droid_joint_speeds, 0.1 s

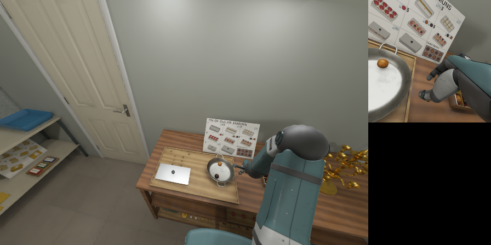R joints 13 39 126 -23 13, 542 -92 113, 5 12 -99, 92 -40 0, 18, tips 15 24 125, 15 71 126, 7 44 74. Torso joints 747. Base. Camera 24 191 890, 76 16 -63, 21 -98 0

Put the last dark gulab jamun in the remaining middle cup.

[-0.51, -0.07, 0.25, -0.15, -0.17, 0.81, 0.000, 0.000, 0.000, 0.000, 0.000, 0.000, 0.000, 0.000, 0.000, 0.000, 0.000, 0.000, 0.00]
